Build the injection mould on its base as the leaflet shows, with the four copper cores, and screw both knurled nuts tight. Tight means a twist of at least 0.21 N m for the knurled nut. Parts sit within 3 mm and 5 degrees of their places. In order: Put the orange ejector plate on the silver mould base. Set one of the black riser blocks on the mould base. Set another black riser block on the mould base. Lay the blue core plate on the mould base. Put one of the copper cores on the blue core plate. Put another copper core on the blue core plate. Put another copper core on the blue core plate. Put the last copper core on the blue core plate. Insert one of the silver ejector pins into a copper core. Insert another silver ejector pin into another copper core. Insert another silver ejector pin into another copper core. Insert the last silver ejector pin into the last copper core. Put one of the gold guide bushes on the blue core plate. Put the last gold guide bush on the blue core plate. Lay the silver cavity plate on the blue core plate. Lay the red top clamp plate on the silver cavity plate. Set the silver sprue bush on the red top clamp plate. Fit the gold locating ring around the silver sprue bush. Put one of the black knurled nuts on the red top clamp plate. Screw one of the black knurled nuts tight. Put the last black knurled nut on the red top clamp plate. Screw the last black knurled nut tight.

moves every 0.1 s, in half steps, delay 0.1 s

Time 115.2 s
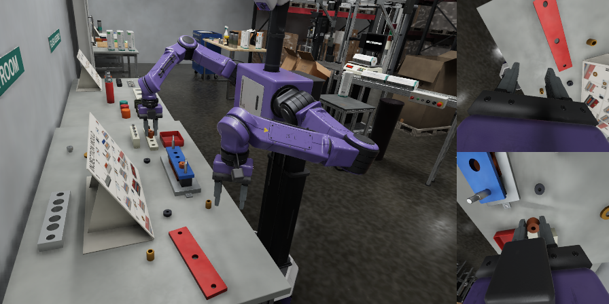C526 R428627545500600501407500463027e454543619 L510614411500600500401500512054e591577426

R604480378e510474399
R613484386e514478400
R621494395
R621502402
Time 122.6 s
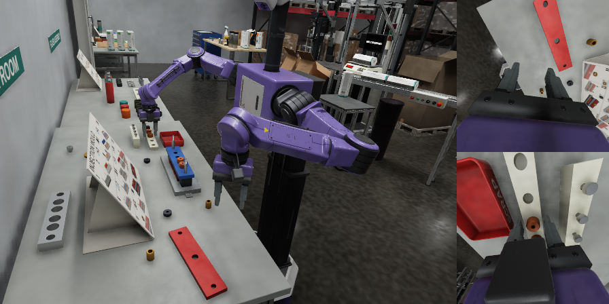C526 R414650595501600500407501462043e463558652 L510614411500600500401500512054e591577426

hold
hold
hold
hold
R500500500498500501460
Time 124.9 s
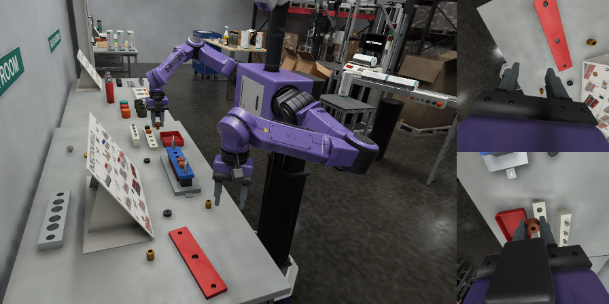C526 R432624565500600500407500463027e460543640 L510614411500600500401500512054e591577426

R579456375e482450403
R580460374e486454395
R582466373e490458391
R582472373e497464386
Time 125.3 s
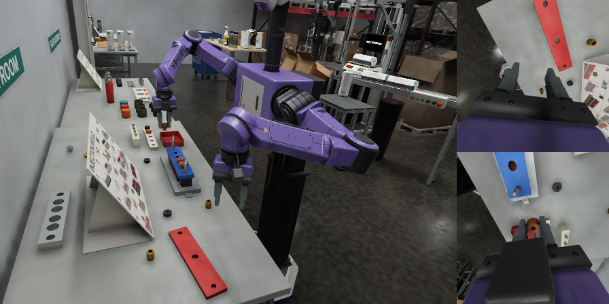C526 R442618548500600501407500463027e458537628 L510614411500600500401500512054e591576426

R579480372e501470382
R575492378e502480384
R567506390e503492391
R553526417e500504415
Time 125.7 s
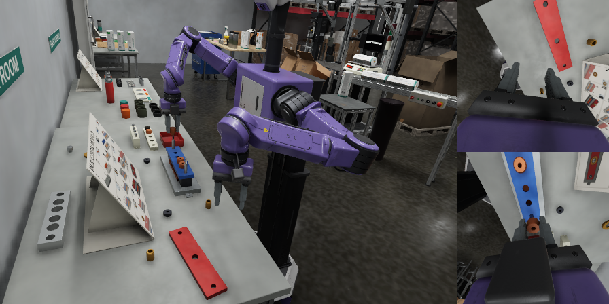C526 R454615530500600501407500462027e458532610 L510614411500600500401500512054e591577426

R535546445e495518437
R517564470
R505576488
R500570497
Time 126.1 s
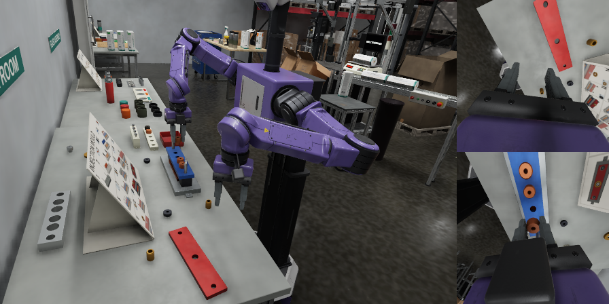C526 R460622521500600501407500462027e458533598 L510614411500600500401500512054e591577426

R500558500
R502540499498502501500
R500526500
R500516500
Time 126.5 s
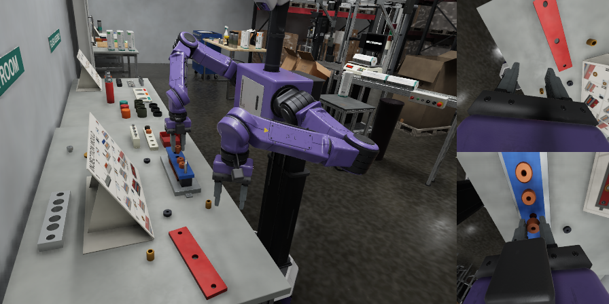C526 R460631520500600500407500463027e456538595 L510614411500600500401500512054e591577426

R500512500
hold
R500504500
hold
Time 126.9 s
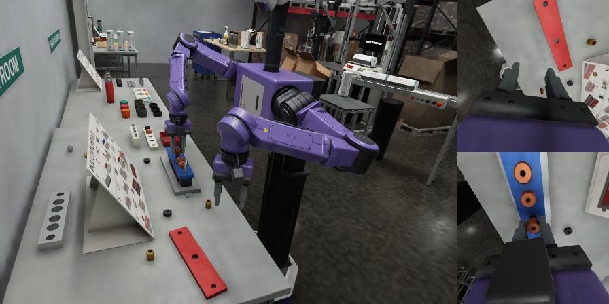C526 R460633520500600500407500463027e456538595 L510614411500600500401500512054e591577426

hold
R500506503
R500512503
R498516501e493516501
R500518500e493516498
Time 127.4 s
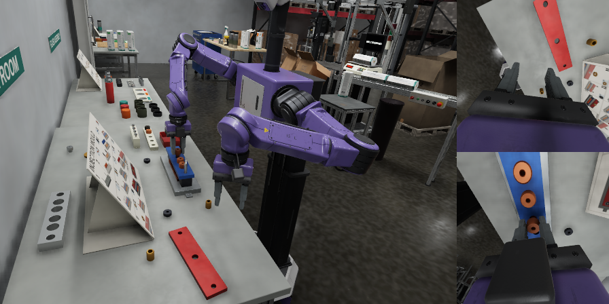C526 R460634521500600500407500463027e456539594 L510614411500600500401500512054e591577426

R500518500e493516498
R500518500e496512495
R500516500e497508497
R500512500e499506496
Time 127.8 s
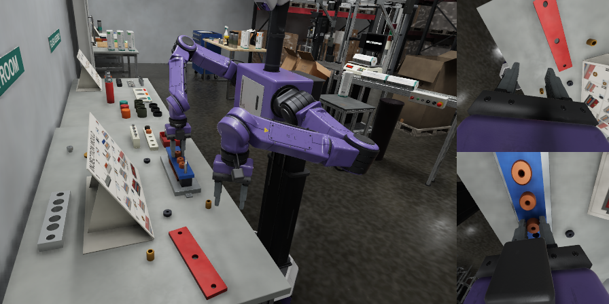C526 R460637520500600500407500463027e455541594 L510614411500600500401500512054e591577426

Re499504498
hold
hold
hold
R501502502500500500516
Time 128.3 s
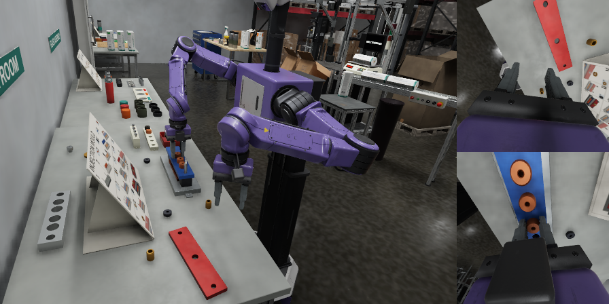C526 R460638520500600500407500463027e455542594 L510614411500600500401500512054e591577426

hold
hold
hold
R500490500
R500474500
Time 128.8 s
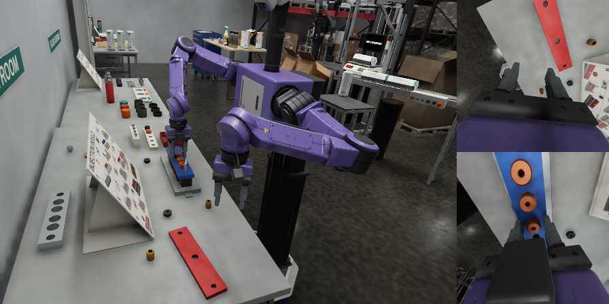C526 R460638520500600500407500463043e455542594 L510614411500600500401500512054e591577426

R500450500
R500426500
R495416509
R486422524
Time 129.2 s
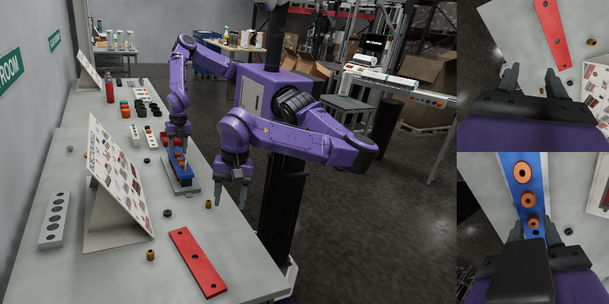C526 R460631520500600500407499463043e456537596 L510614411500600500401500512054e591577426

R470438551e503478570
R453454581502498499500
R439468605
R429480621
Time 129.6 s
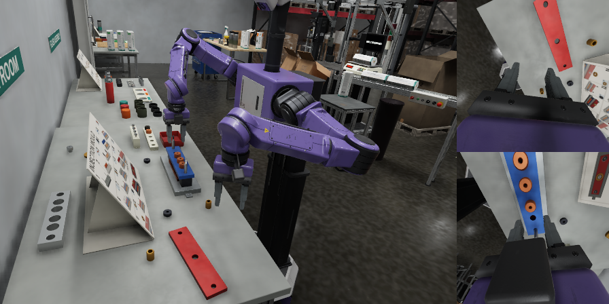C526 R455621528500600500407499463043e457534608 L510614411500600500401500512054e591577426

R427490628e508518626
R427498631e512526625
R425504632502500499500e517534621
R424510633e523538616
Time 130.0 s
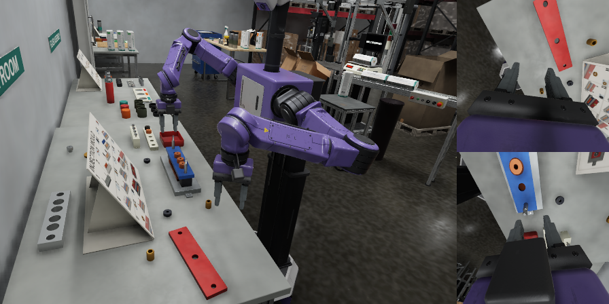C526 R444619547500600499407500463043e458537628 L510614411500600500401500512054e591577426

R424514633e527542608
R424518633e529548601
R424522633
R425526632
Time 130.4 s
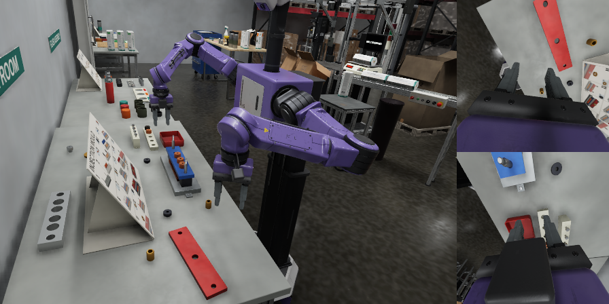C526 R432621567501600499407500463043e463544644 L510614411500600500401500512054e591577426

R425530632
R427534631
R425540629
R427546628e523550543
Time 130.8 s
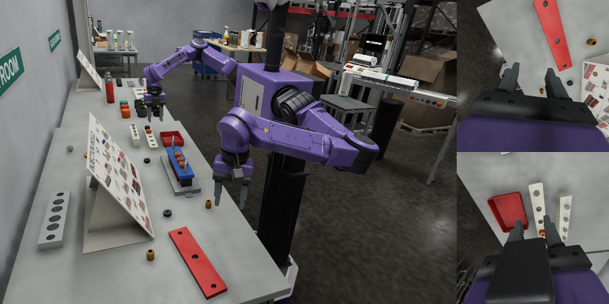C526 R421625586501600499407500463043e468551654 L510614411500600500401500512054e591577426

R434552615
R445558597
R461556572
R476550543
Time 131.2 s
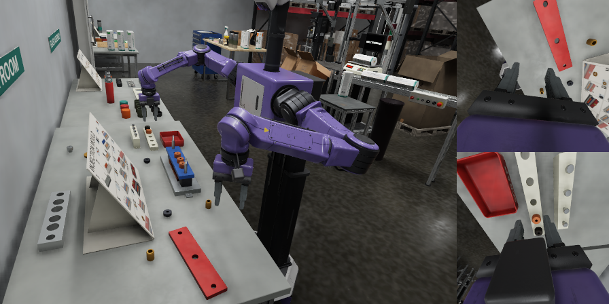C526 R411633603501600499407501463043e470557659 L510614411500600500401500512054e591576426

R488540523
R495528509
R500520503
R500514500
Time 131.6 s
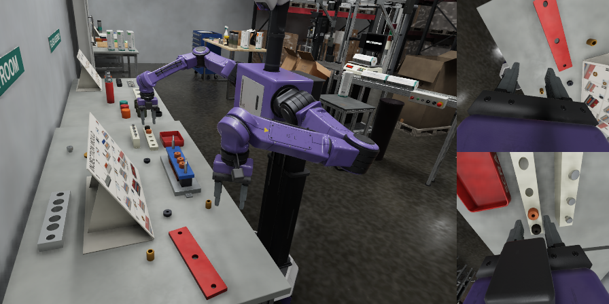C526 R409639607501600500407501463043e469558659 L510614411500600500401500512054e591576426

R500510500
hold
hold
hold
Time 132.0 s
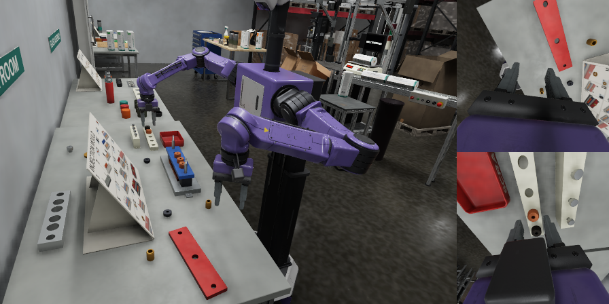C526 R409641607500600500407500463043e469558658 L510614411500600500401500512054e591576426

hold
R500516497
R500532497
R500544497
R499546498
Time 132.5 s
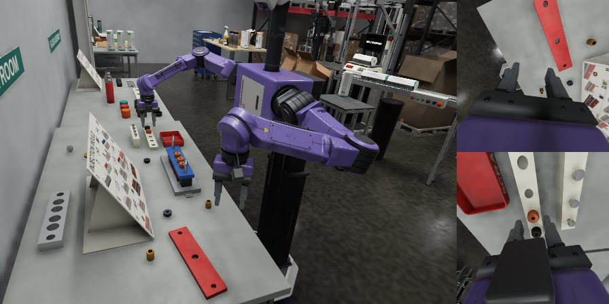C526 R409643607501600500407500463043e468559657 L510614411500600500401500512054e591576426

R500538500
R500528500
R500520500
R500516500
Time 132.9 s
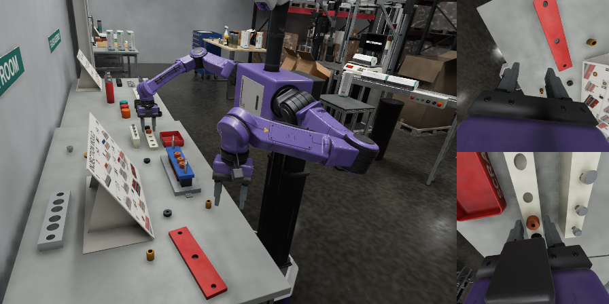C526 R409648606501600500407501463043e467559656 L510614411500600500401500512054e591576426

hold
hold
hold
hold
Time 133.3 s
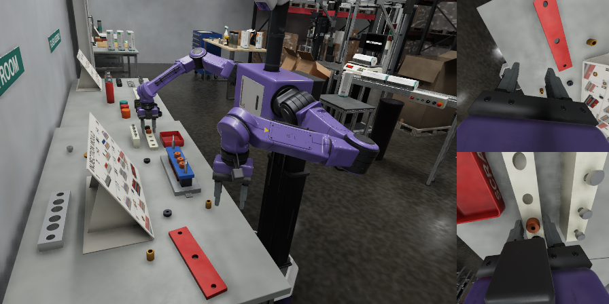C526 R409650606500600500407500463043e466560656 L510614411500600500401500512054e591576426

R500500500501500502460
R500500500501500502460
R500500500500500500460
R500500500500500500490
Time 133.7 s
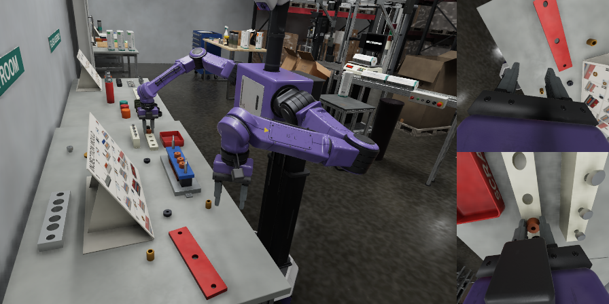C526 R409651606500600500407500463027e466560656 L510614411500600500401500512054e591576426

R500500500500500500490
R500500500500500500490
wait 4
R500484500
R502466499
R505446493
R513432481e515486511
R527424457e511482507
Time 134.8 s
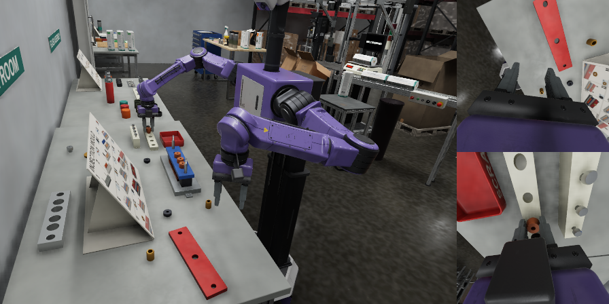C526 R409646606500600500407500463027e468558657 L510614411500600500401500512054e591576426

R542420432e503476497
R556422407e493470485
R564426392e487460475
R571432384
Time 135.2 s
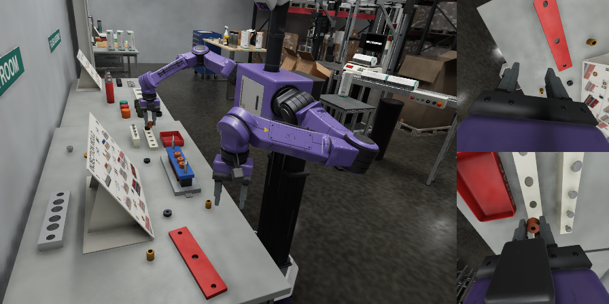C526 R415634596500600500407500463027e468554656 L510614411500600500401500512054e591576426

R575438381
R577442377
R579448375
R580454374e472444419
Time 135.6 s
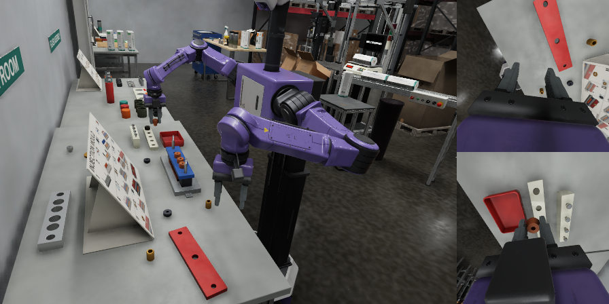C526 R426624578500600501407500463027e464545647 L510614411500600500401500512054e591576426

R579458372e473448414
R579462372e475452404
R580466371e478452399
R582472370e483456389
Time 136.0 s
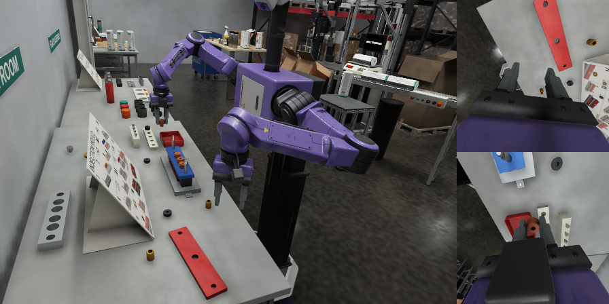C526 R438618559500600501407500463027e460537634 L510614411500600500401500512054e591577426

R581478368e487460384
R577490374e491470383
R572504383e492482390
R555526410
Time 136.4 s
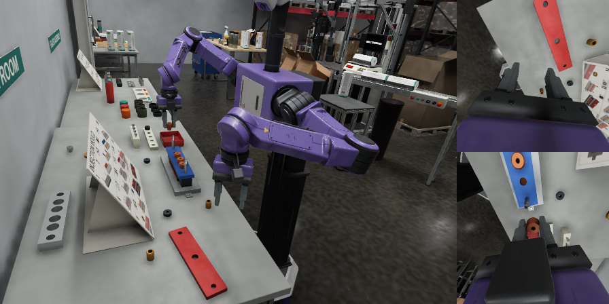C526 R448615542500600501407500463027e459533620 L510614411500600500401500512054e591577426

R537544438
R520564468
R508576485
R503572495
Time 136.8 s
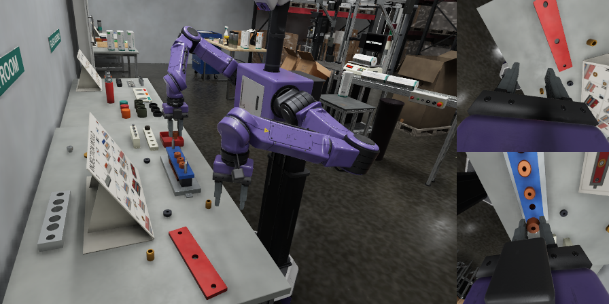C526 R456622530500600501407500463027e457534606 L510614411500600500401500512054e591577426

R502560499
R500540500
R500528500
R500518500
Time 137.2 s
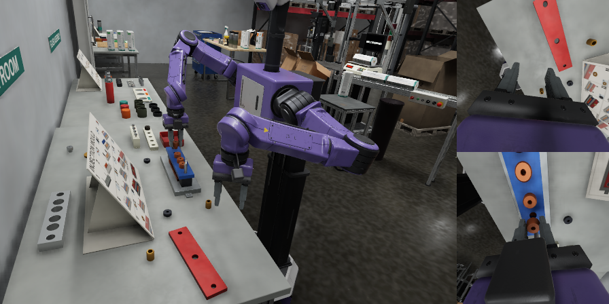C526 R456631530500600500407500463027e455537604 L510614411500600500401500512054e591577426

R500512500e494512499
hold
hold
R500500500
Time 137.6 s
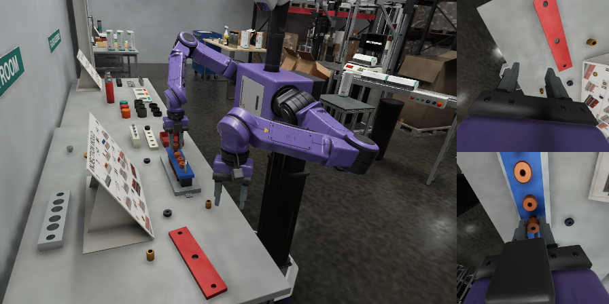C526 R456633530500600500407500463027e455539604 L510614411500600500401500512054e591577426

hold
hold
R500506500
R500512500498500501500
R500518500
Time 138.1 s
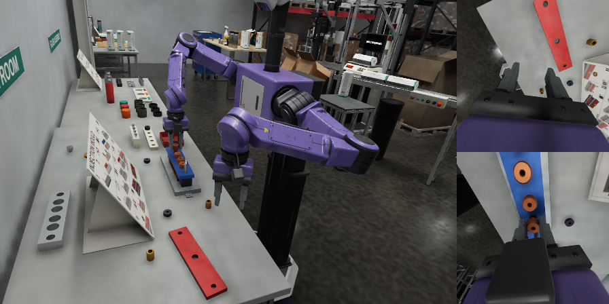C526 R456633529500600500407500463027e454539604 L510614411500600500401500512054e591577426

R500520500
R500520500
R498518501
R500514500
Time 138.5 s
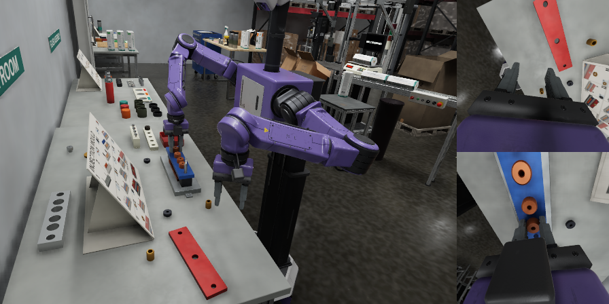C526 R456636529500600500407500463027e454540603 L510614411500600500401500512054e591577426

R500512500
hold
hold
hold
R501502502500500500515
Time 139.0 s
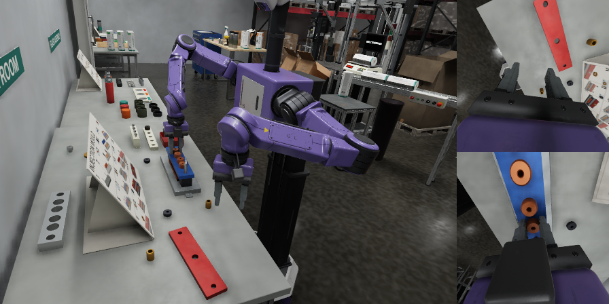C526 R456638529500600500407499463027e454541602 L510614411500600500401500512054e591577426

hold
hold
hold
R500498500
R500482500
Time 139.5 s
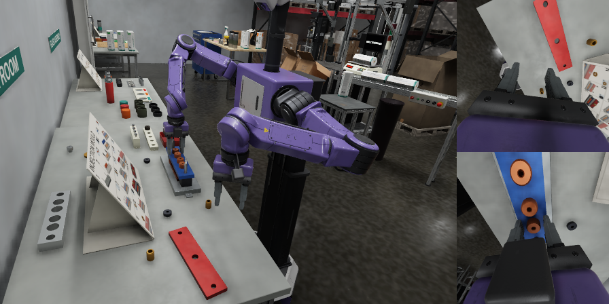C526 R456638529500600500407500463042e454541602 L510614411500600500401500512054e591577426

R500462500
R498434501e512472521
R495414504e514466530
R481410518
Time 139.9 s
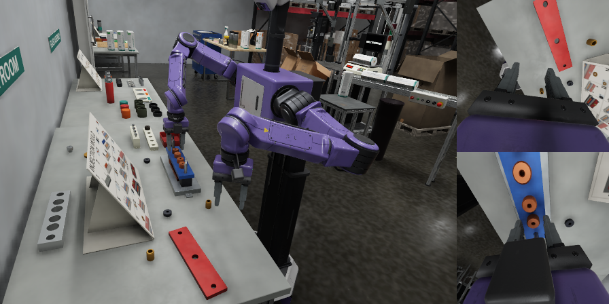C526 R456631530499600500407499463042e455537605 L510614411500600500401500512054e591577426

R461418532
R432436556
R409452575
R393468591e503518586
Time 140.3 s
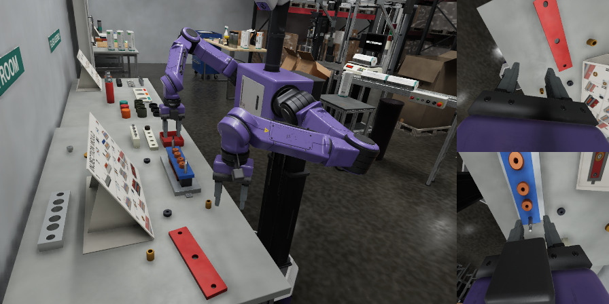C526 R450620534499600499407499463042e457534611 L510614411500600500401500512054e591576426

R386480597502500499500e502528584
R383492600
R381502601
R381512601
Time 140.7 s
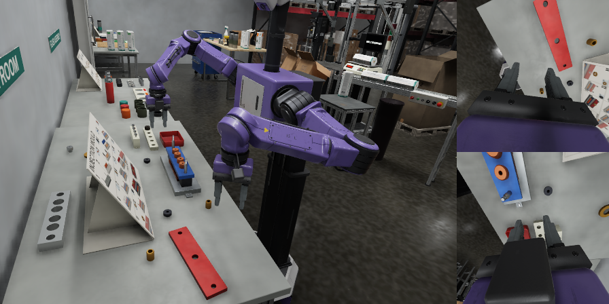C526 R430617551500600499407500463042e457538627 L510614411500600500401500512054e591577426

R381520601e498540548
R383530600e496544539
R387540596e493546529
R401550584e491542518
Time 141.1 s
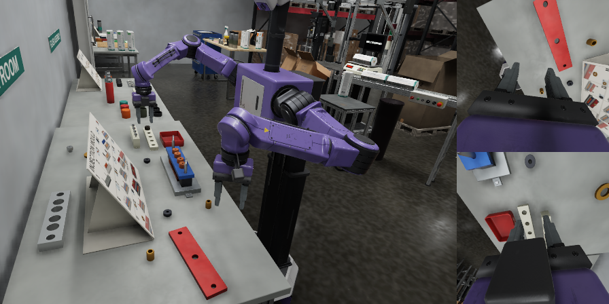C526 R412620565501600500407500463042e457544633 L510614411499600500401500512054e591577426

R421558568e489542509
R449556545
R471550524
R488536510
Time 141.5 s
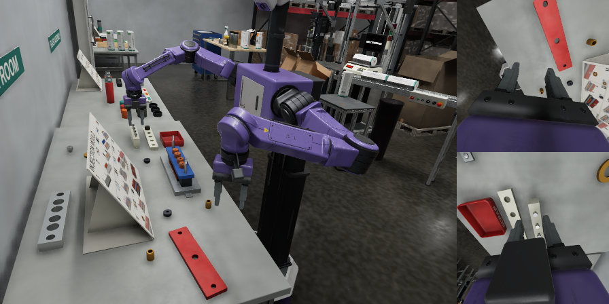C526 R402629574501600500407501463042e456550635 L510614411500600500401500512054e591577426

R495526504
R498518501
R500514500500500500500
hold
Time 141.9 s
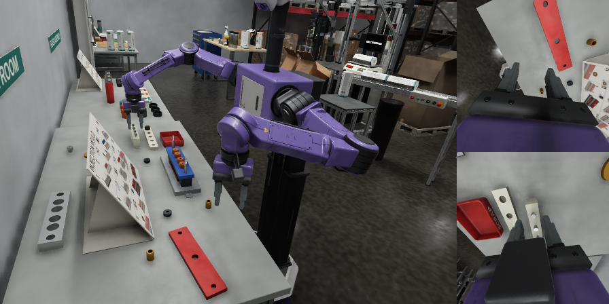C526 R402632574500600500407500463042e455551634 L510614411500600500401500512054e591577426

hold
hold
hold
R500512497500500500486
R500526497
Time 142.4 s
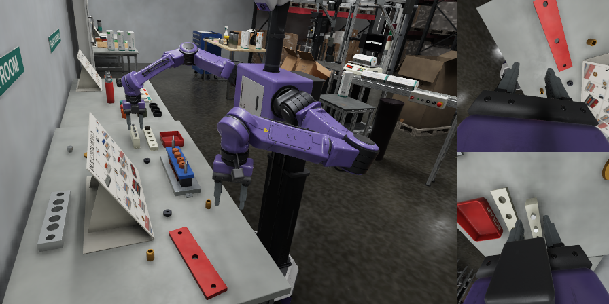C526 R402633574500600500407500463042e455552634 L510614411500600500401500512054e591577426

R500534497
R500536500
R500528500
R500522500
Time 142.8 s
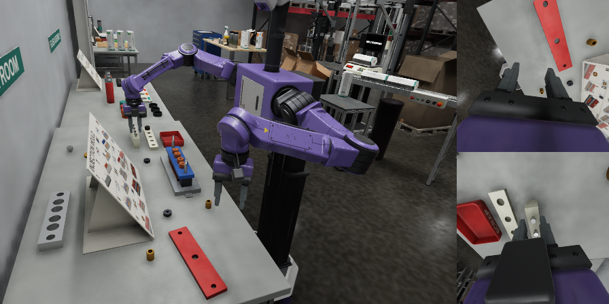C526 R402638574500600500407500463028e454553633 L510614411500600500401500512054e591577426

R500516500
R500512500
hold
hold
